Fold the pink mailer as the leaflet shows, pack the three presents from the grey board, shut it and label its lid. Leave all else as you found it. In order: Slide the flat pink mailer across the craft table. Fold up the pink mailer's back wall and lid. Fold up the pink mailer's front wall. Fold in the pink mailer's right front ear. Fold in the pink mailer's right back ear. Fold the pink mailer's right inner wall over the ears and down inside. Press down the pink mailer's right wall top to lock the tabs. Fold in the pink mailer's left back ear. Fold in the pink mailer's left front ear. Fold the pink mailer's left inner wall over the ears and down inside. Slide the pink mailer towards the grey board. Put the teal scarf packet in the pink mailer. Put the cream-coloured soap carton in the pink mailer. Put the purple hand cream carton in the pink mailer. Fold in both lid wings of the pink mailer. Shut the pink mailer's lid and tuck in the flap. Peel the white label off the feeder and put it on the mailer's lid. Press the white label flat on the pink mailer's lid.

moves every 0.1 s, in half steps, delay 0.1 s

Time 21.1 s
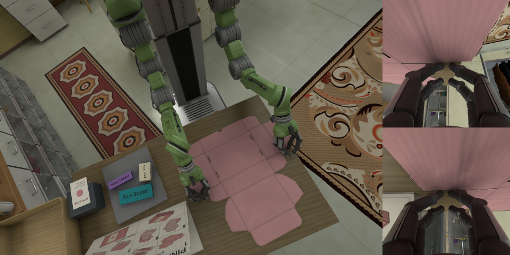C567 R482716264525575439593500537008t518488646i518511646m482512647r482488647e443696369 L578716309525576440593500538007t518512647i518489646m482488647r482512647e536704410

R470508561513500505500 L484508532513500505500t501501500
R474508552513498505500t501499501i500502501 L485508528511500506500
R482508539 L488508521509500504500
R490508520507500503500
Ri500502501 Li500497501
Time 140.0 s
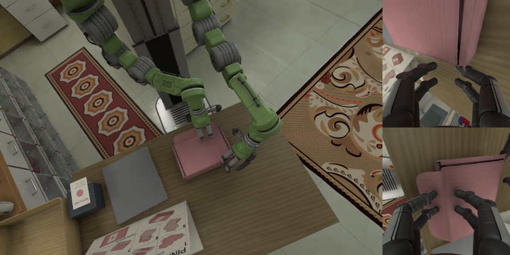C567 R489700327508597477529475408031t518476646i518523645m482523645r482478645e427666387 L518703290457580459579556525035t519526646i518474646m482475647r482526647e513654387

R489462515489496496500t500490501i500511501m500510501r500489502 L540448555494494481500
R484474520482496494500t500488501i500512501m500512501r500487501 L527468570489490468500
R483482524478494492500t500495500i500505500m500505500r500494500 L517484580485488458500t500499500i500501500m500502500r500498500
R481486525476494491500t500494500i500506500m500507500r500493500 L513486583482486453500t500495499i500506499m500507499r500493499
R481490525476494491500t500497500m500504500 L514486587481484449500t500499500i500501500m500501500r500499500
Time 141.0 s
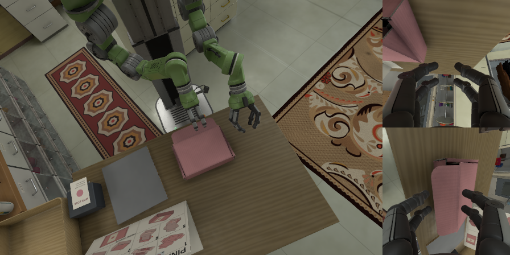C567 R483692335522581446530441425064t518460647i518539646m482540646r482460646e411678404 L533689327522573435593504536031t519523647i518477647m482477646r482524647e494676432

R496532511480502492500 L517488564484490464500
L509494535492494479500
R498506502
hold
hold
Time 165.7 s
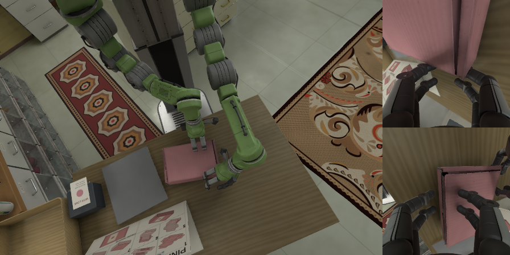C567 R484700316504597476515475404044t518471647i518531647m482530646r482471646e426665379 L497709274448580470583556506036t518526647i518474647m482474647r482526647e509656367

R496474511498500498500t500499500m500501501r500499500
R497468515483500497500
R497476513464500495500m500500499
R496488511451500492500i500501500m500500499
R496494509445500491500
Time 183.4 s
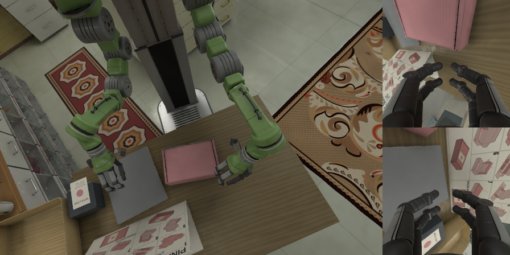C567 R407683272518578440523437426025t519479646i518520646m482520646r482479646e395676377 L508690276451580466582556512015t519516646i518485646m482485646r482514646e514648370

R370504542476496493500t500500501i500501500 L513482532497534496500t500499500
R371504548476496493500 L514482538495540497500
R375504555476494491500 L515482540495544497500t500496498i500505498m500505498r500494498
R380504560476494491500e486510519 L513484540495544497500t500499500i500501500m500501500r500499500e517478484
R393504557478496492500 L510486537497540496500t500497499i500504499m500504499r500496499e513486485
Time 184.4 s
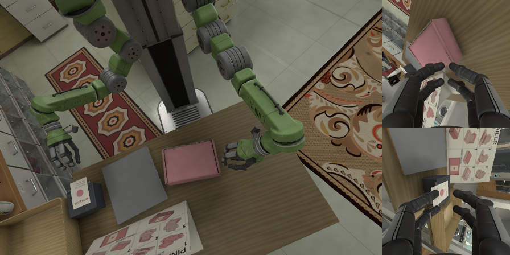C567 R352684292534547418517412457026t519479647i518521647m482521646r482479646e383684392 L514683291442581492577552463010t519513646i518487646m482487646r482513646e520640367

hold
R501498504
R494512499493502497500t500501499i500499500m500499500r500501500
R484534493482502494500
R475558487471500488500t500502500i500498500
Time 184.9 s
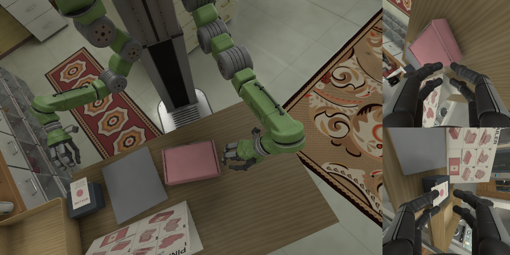C567 R352685291533546417517411458026t519479647i518521647m482521646r482479646e384685392 L514683291442581492577552463014t519515647i518485647m482485647r482515647e520639367

R470572482462500485500t500505499i500493498m500494498r500506498
R475574477462502485500t500501500i500498500m500499500r500501500
R488560472469502488500t500504499i500494499m500494499r500506499
R503538467478502492500t500500501i500500501m500501501r500499501
R516518460487502497500t500501500i500499500m500499500r500501500
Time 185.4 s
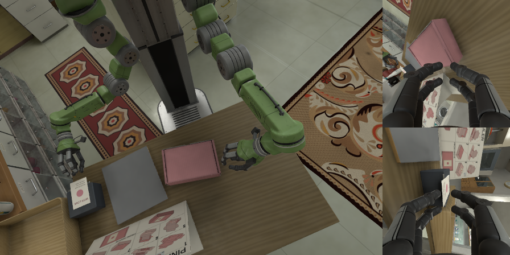C567 R346701285537516409506401485018t519483646i518517646m482518646r482482646e382692392 L514683291442581492577552463014t519515647i518485647m482485647r482515647e520639367

R519506463t500504499i500494498m500495499r500505499
R515500474t500502500i500498500m500498501r500502501
R508498488t500502499i500497499m500497499r500503499
R502498498t500500501i500501501m500501501r500499501
Rm500499500r500501500
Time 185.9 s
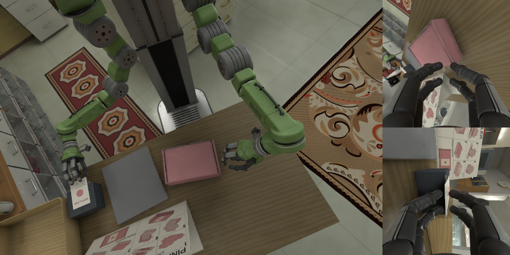C567 R350704277536511408504401490011t519486646i518513645m482514646r482486646e381693389 L514683291442581492577552463014t519515647i518485647m482485647r482515647e520640367

Rt500503499i500496499m500495499r500505499
Rt500502501i500499501m500498501r500502501
Rt500503499i500497499m500497499r500503499
Rt500500501i500501501m500501501r500499501
hold
hold
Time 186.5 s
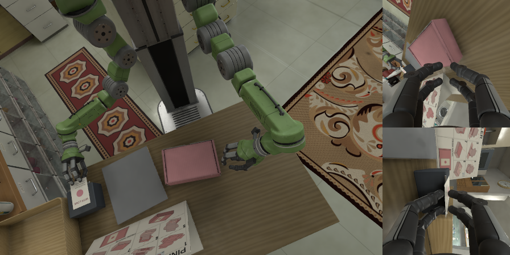C567 R350703277536511407504401490008t519488647i518512646m482512646r482488646e381693389 L514683291442581492577552463014t519515647i518485647m482485647r482515647e520639367

Rt500504498i500495498m500495498r500505498
Rt500502500i500499500m500499500r500501500
Rt500502499i500498499m500498499r500502499
Rt500504499i500495498m500495498r500505498
Rt500500501i500500501m500500501r500500501
Rt500502501i500498501m500498501r500502501
Rt500502501i500504502m500504502r500501502
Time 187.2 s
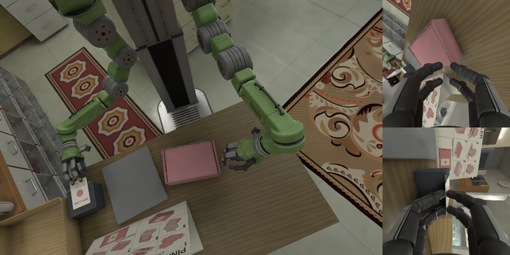C567 R350703277536511407504401490000t519492645i518508645m482508645r482492645e381693389 L514683291442581492577552463014t519515647i518485647m482485647r482515647e520639367

Rt500504500r500502501
Rr500503500
Rt500502499i500494498m500494498r500504498
Rt500505498i500488496m500487496r500508496
Rt500507496i500484494m500484494r500511494
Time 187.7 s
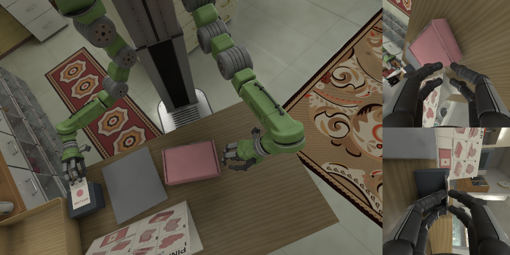C567 R350704277536511407504401490000t519495646i518511647m482511647r482494646e381693389 L514683291442581492577552463014t519515647i518485647m482485647r482515647e520639367

hold
R501492504498500498500i500488495r500512494
R500480508495500497500i500489495
R496462511495500497500t500508496m500489495
R495442515
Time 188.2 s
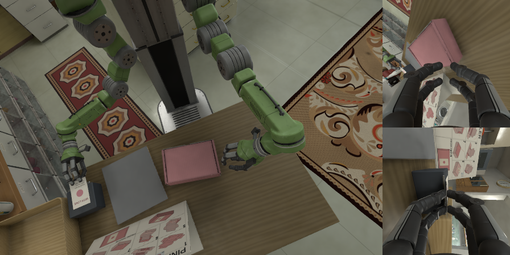C567 R350702277537509407503400492000t519495646i518507646m482507646r482495645e382693389 L514684291442581492577552463014t519515647i518485647m482485647r482515647e520640367

R497430515500500502500
R498428511505500503500
R499446506
R499472504
hold
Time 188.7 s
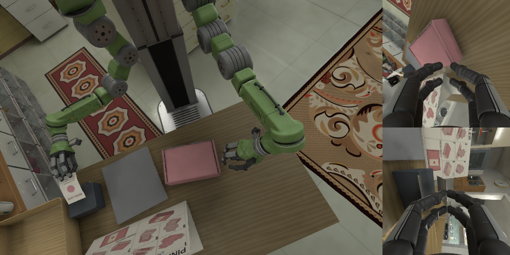C567 R349687279536510407504401490000t519495646i518507646m482507646r482495645e381690390 L514683291442581492577552463014t519515647i518485647m482485647r482515647e520639367

hold
hold
hold
hold
R502498502
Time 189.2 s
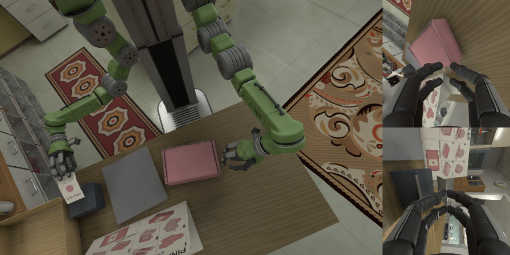C567 R348686280536510407504401490000t519495646i518507646m482507646r482495645e381690390 L514683291442581492577552463014t519515647i518485647m482485647r482515647e520639367

hold
hold
hold
R535488482513500505500
R571480460529502510500
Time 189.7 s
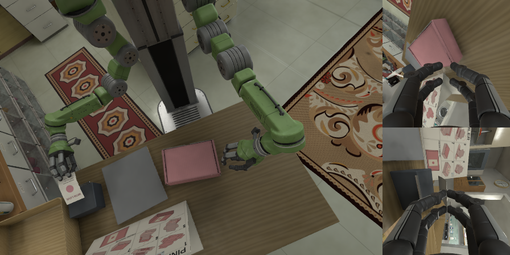C567 R349686280536510407504401490000t519495646i518507646m482507646r482495645e381690390 L514683291442581492577552463014t519515647i518485647m482485647r482515647e520639367

R601472446538504515500
R617470445542504516500 L503500504
R629470452540504514500
R631476464535506513500
R635484480526508509500
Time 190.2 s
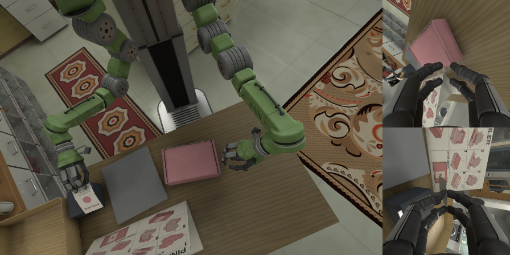C567 R374681267531543415514410460000t519495646i518507646m482507646r482495645e387684384 L514684291442581492577552463014t519515647i518485647m482485647r482515647e520640367

R636488494518508506500
R639492508513506503500
R639494520509506502500
R635496531506506501500
R632498544502506500500
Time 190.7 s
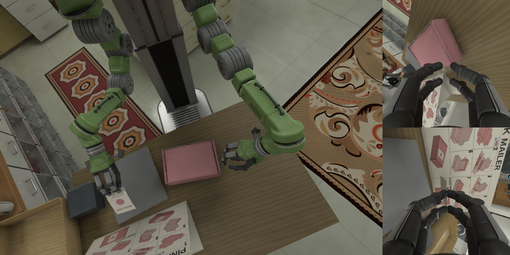C567 R410679266522558422516418444000t519495646i518507646m482507646r482495645e397680383 L514684291442581492577552463014t519515647i518485647m482485647r482515647e520640367

R623498560498504498500
R616502576491504498500
R610508587485504495500
R606512594478504494500
R600516597472506494500
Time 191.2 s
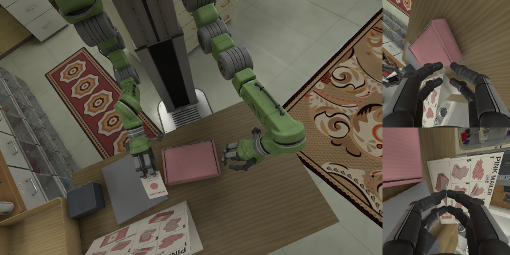C567 R439679279519555419512417446000t519495646i518507646m482507646r482495645e401683395 L514684291442581492577552463014t519515647i518485647m482485647r482515647e520640367

R596518596468506494500
R586520586468504494500
R568522572474504495500 L496500501
R540524543485502497500 L481500498
R515526515 L464500495
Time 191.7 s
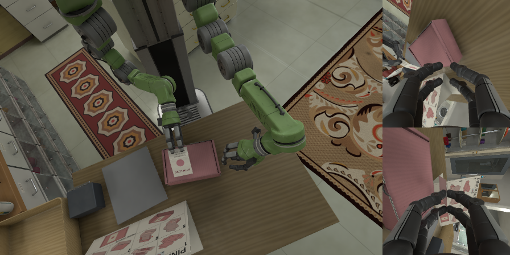C567 R465683305516531406505405470000t519495646i518507646m482507646r482495645e395690405 L514684291442581492577552463014t519515647i518485647m482485647r482515647e520640367

R502522500 L452500494
R498516498 L445502491
R496514501 L443502492
R498514500 L443502492
R500512500502500500500 L445502491
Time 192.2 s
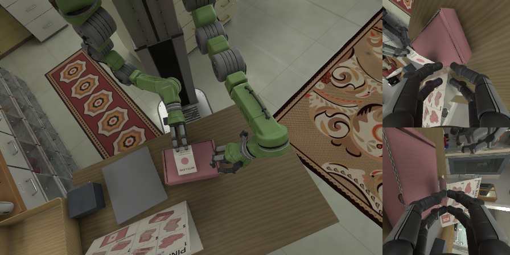C567 R467689306516528406505404472000t519495646i518507646m482507646r482495645e395691406 L502684288442581492577552463014t519515647i518485647m482485647r482515647e514642366

R500510500 L445502491
R498512500504500501500 L445504491
R498512502506500501500 L443506493
R498512502509500502500 L443506493
R498512502509500502500 L446506495
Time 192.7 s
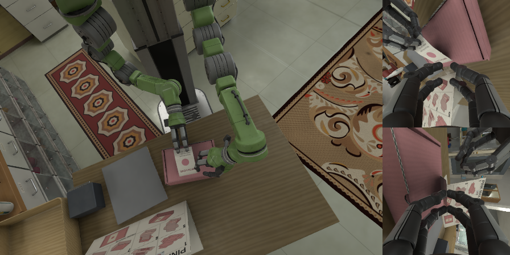C567 R467692306516531406505405469000t519495646i518507646m482507646r482495645e395691406 L488686286442581492577552463014t519515647i518485647m482485647r482515647e507644365

R500512502509500502500t500507497m500488494r500511495 L446510495
R500510502511500502500 L446516497
R500510502511500502500 L449520499
R498508502511500502500 L453522498
R499506504511500502500 L459528498
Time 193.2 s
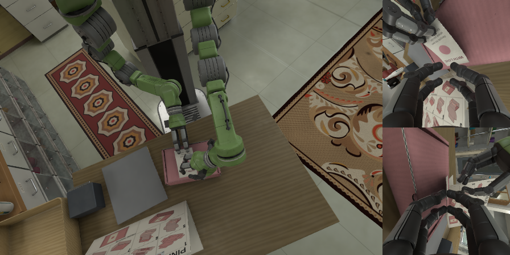C567 R467696306515540410507408461000t519495646i518507646m482507646r482495645e396690405 L474689284442581492577552463014t519515647i518485647m482485647r482515647e500648365

R499504504511500502500t500505497i500491496m500491496r500508496 L467532501
Rt500502499i500497499m500497499r500503499 L480530504
Rt500499500i500501500m500501500r500499500 L493526506
Rt500499500i500502500r500499500 L499528506
Rt500498500i500502500m500502500r500498500 L501526504
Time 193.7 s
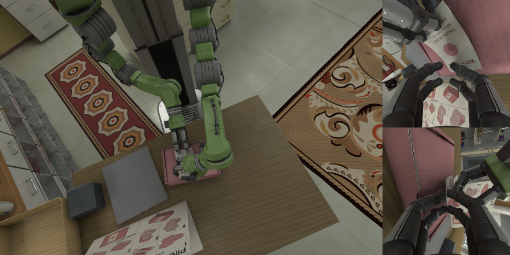C567 R467697306515546412508411455000t519494646i518507646m482507646r482494646e397690404 L467697283442581492577552463014t519515647i518485647m482485647r482515647e497652365

Rt500497500i500503500m500503500r500497500 L501524504
Rt500493500i500506500m500506500r500494500 L499526504t500505502
Rt500486500i500511500m500511500r500486500 L497522505t500508503
Rt500486500i500509500r500485500 Lt500512505
Rt500488499r500486500 Lt501515506
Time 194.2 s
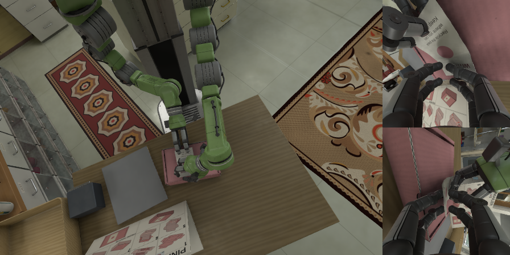C567 R467697306515546412508411455011t519486646i518513646m482513646r482488646e397690404 L468701283442581492577552463004t518505642i518485647m482485647r482515647e497654365

Rt500493500r500489501 Lt501518507
Rt500497500i500499500m500499500r500494501 Lt501520508
Rt500506499i500494498m500493498r500503500 Lt501522508
Rt500511498i500489497m500488497r500509498 Lt501523508
Rt500512497i500488496m500488496r500511497 Lt500525508
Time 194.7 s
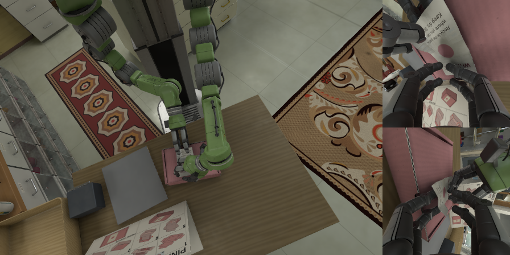C567 R467697306515545412508411455026t518476646i518518646m482518646r482482645e398690404 L467701283442581492577552463005t519506642i518485647m482485647r482515647e497654365

Rm500491497 Lt500526508
Rt500502500i500497500m500498500r500504499 Lt500528509
R498498511i500502502m500502502r500500501 Lt500530509
R498498519t500498502i500504503m500504503r500498502 Lt500531509
R496496528 Lt500532508
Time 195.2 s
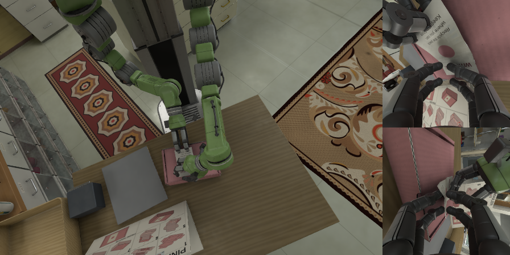C567 R467697307515546412508411455007t518485645i518508643m482508643r482489645e397690404 L467700283442581492577552463007t519508643i518485647m482485647r482515647e497653365

R495496536m500502501
R493496534t500498501i500508502m500508502r500496500 Lt499533508
R496498521t500496500i500510501m500510501r500493500 Lt499533507
Rt500496501r500493501
R500502500 Lt500532507
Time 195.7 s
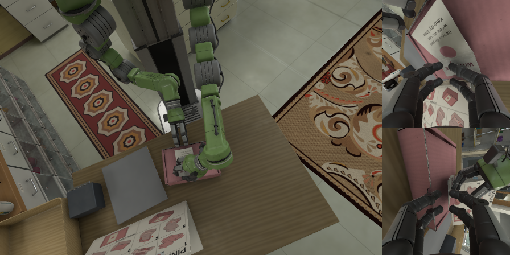C567 R466697314515545412508411455017t518483646i518515646m482515646r482484646e393689407 L467700284442581492577552463010t518511645i518485647m482485647r482515647e497653365

Rt500499500
Rr500499500
L502502498
hold
Lt500530505
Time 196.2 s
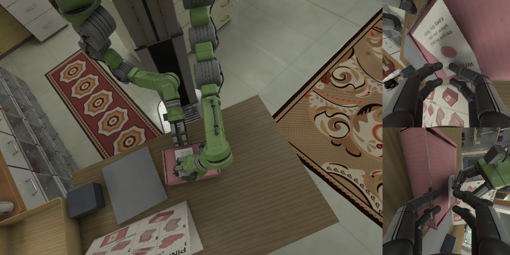C567 R466697314515545412508411455024t518480646i518520646m482520646r482480647e393689407 L467699284442581492577552463013t518514646i518485647m482485647r482515647e497652365

Lt500525503
Lt500524503
L504520501t500523504
R502502498 L507538505t500521504
L508550507t500520504
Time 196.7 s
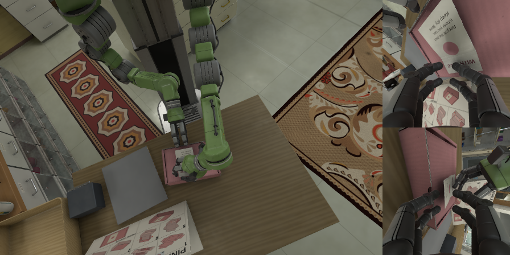C567 R466697314515546412508411455024t518480646i518520646m482520646r482480647e393689407 L466698283442581492577552463017t519518647i518485647m482485647r482515647e497652364

L506548507t500522505
R500502498 Lt501524507
hold
Lt502528509
Lt502530509
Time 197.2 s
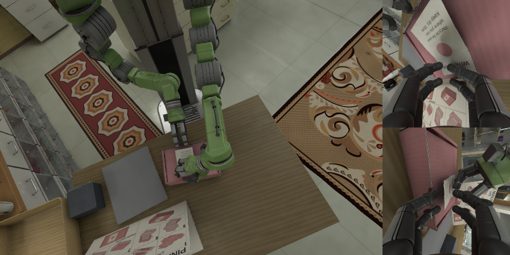C567 R466697314515546412508411455024t518480646i518520646m482520646r482480647e393689407 L468700283442581491577552463007t517508642i518485647m482485647r482515647e497653364

Lt503531509
R499502496
Lt503532509
Lt503533509
Lt503534509
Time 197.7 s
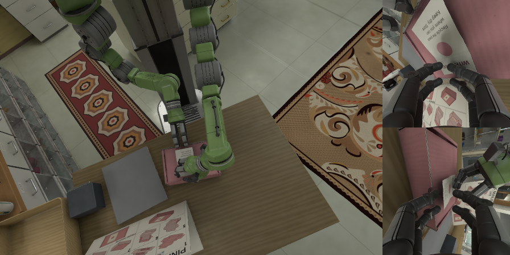C567 R466697313515546412508411455024t518480646i518520646m482520646r482480647e393690407 L468700282442581491577551463007t518509643i518485647m482485647r482515647e497653364

hold
Rt500499500m500501500r500499500 Lt503535509
R497496517502500500500 L498532511t503536509
R495490542504500499500t500498500i500501500m500502500r500498500 L498524511
R484476561508500500500t500496500i500504500m500504500r500496500 L498518511
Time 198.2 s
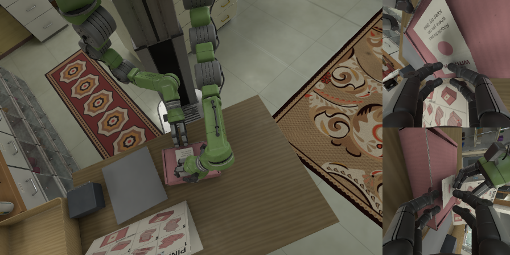C567 R466697315515546412508411455025t518479646i518520646m482521646r482480647e393689407 L468700282442581491577552463009t519510644i518485647m482485647r482515647e497653364

R468462564511500502500t500499500i500502500m500501500r500499500 L500512508t502534507
R459450556515500503500t500494500i500507500m500506500r500494500 L502508508
R457446546515500503500 L504504507t502530504
R468458531513500503500e491490504 L505496515506490501500t501527503
R483476516e504504499 L504490530515478503500t501523503
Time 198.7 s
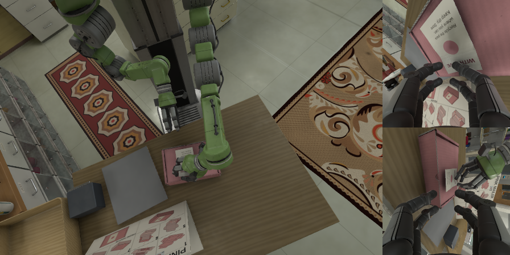C567 R457687329515554417509416446036t518474646i518526646m482526646r482474647e384685410 L467697283442581492577552463019t520520648i518485647m482485647r482515647e497652365

R493490506 L502494549523468503500t500515502
L499504564529462504500t500506501
L496516566529464504500t500499500
L493524557523472503500t500494499
L496532538515482503500t500492499
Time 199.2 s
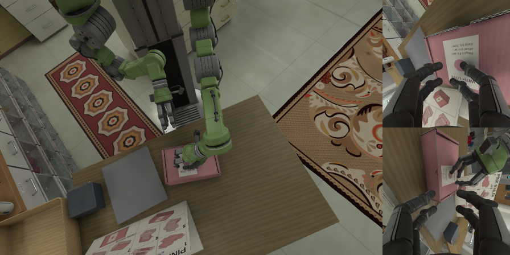C567 R455684331515557419510418444040t518472646i518528646m482528646r482472647e384685410 L467696294442581491581558496032t519533651i518485647m482485647r482515647e496656376

Rt500499500i500501500m500501500r500499500 L497536517t500493499
L499538506t500495499
Rt500499500m500502500r500498500 L498538502t500502500i500498500m500498500r500502500
Rt500497500i500503500m500504500r500496500 L496518503i500497500m500497500r500504500
R496500499502500500500t500499500i500501500m500501500r500498500 L493488504i500498500m500499500r500507502
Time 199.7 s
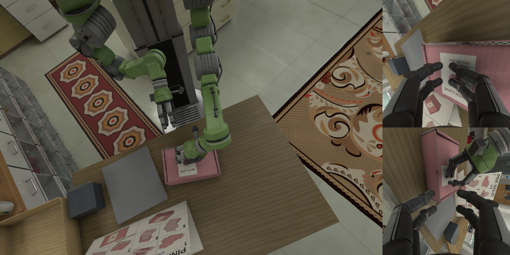C567 R455684332514557419510418444042t518471646i518529646m482529646r482471647e385685410 L467701299442581491581559505010t519511644i518485647m482485647r482511645e496660380

R484498493506500501500t500494500i500506500m500506500r500494500 L503454504t499517504i500494500m500494500r500515503
R476492491509500502500t500499500i500501500m500501500r500499500 L519420504t499512503i500499500m500499500r500507502
R467488489511500502500t500494500i500507500m500506500r500494500 L544412507t500506500i500494500m500494500r500507500
R461486488513500501500t500499500i500502500m500501500r500499500 L568426510t500498499i500498500m500498500r500500499
R454486485515500503500t500493500i500507500m500507500r500493500e520496506 L586442512t500501499i500492500m500492500r500505499
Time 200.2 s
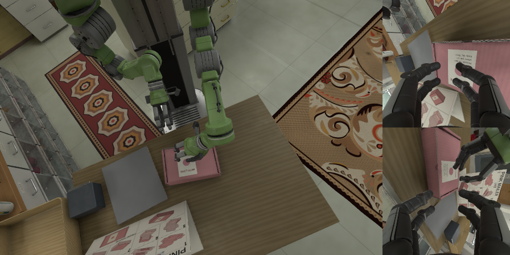C567 R450683329514562423511421439050t518467646i518533646m482533646r482467647e385684411 L470689299442581492581559506030t518526648i518481647m482481647r482522647e498653380

R455486481517500503500t500499500i500501500m500502500r500499500e525494501 L594456511t500500499i500497500m500497500r500501500e524476497
R455488479517500503500t500494500i500506500m500507500r500494500 L598470510t500504500i500493500m500493500r500506500
R455488481515502503500t500494500i500506500m500506500r500494500e528494488 L600480510t500509500i500490500m500490500r500510500
R458488484513502503500e529500484 L592488511t500512500i500487500m500487500r500513500
R465488487511500504500t500497500 L580492510
